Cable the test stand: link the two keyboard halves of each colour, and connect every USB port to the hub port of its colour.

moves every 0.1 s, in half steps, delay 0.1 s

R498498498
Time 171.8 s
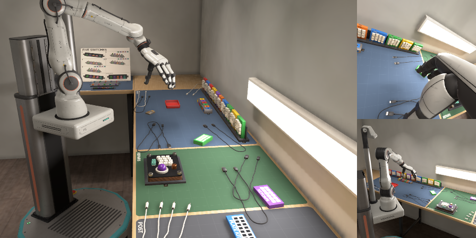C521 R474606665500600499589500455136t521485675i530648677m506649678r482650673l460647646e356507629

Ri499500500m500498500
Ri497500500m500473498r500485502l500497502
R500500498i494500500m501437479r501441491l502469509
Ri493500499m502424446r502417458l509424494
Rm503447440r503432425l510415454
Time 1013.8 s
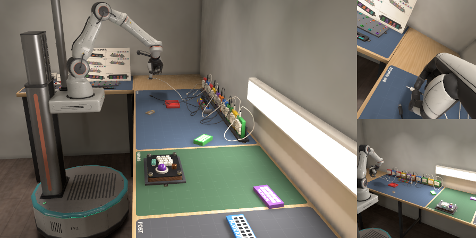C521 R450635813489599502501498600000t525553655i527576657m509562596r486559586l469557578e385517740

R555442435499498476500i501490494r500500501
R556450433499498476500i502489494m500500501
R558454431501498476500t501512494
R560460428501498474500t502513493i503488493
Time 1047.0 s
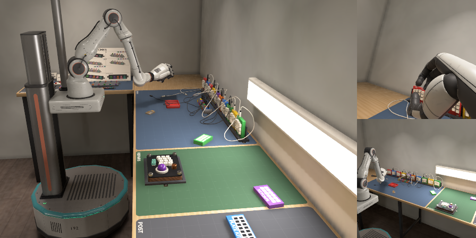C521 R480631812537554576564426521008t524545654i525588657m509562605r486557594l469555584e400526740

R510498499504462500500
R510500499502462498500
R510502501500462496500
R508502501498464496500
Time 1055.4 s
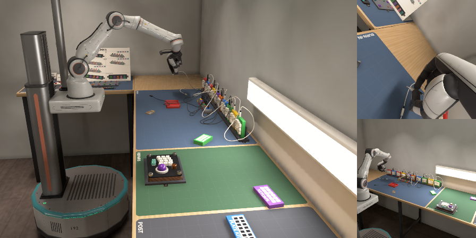C521 R494627815523597508471499596000t525554655i527576657m509563595r486559584l470558576e404530743

R549474524512514464500
R549478524512516464500t501513493
R547482523510516465500t502514493i503487492
R549482522510514463500i503486492l501500500
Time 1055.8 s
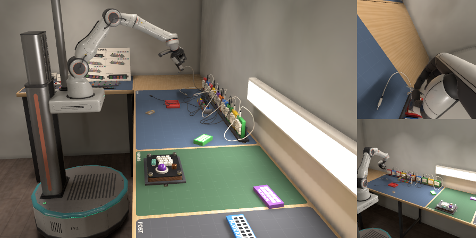C521 R507622821548587511482497598000t525554655i526576657m510562595r486559585l469557577e399526743

R549486524510514463500
R549490522508514465500t501515492i502485491
R545494521506512467500
R538496518505512471500t501516491i502484490
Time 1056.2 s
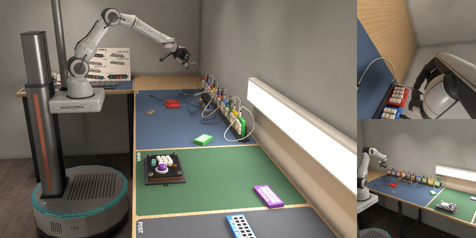C521 R519618826569572510491495599000t525554655i527576657m510563596r486559585l469557577e397525745

R534498514503510475500
R532498512503508475500t501518490i502483489m500500499r500500499l501500499
R532500512503508477500
R530502513501508478500t503519490i501482489
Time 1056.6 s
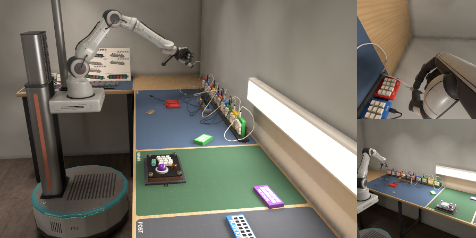C521 R528617829581558506497494600000t524554655i528576657m510563595r486559585l470557577e398528748

R532500512501508478500
R534504512501508478500t504520489i503481488m500500499r500500499l500501499
R538508514501508476500
R542512517503510473500t504521487i504481487r500501499
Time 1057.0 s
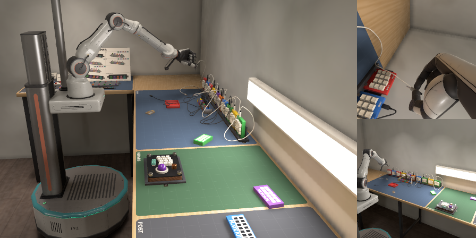C521 R535617832589546501502493600000t524554655i526576657m510563594r486559584l469558576e402532752

R553522518502512469500
R562534517500512466500t504522487i505480487m500500499
R556544513499510474500
R543544509500504486500t504523486i505479486r499500499l501500499
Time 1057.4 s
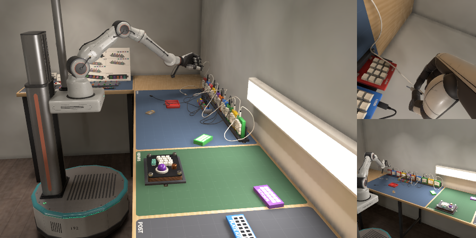C521 R548623836596527494509492599000t524554655i526576657m510563593r486560583l469558576e409544759

R529536503
R518530498500500496500t504525485i505478485m499501499
R508516499r500501499
Rt504522487i505480487m500501497r500501497l500501498
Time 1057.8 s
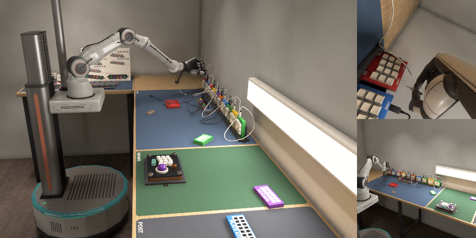C521 R554630836597523492510492599000t524554655i526576657m509563593r485560582l469558575e415555762

Rt503518490i503483490m500501496r500501496l500501497
R498498498t503515492i503487492r500501497
hold
hold
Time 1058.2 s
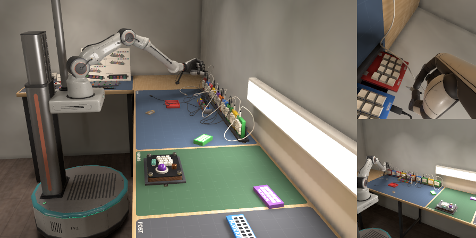C521 R554630837597522492510491599000t525554655i529576657m509564589r486561579l469559572e416556762

hold
hold
hold
R492508499494500501500
R486518498488500501500
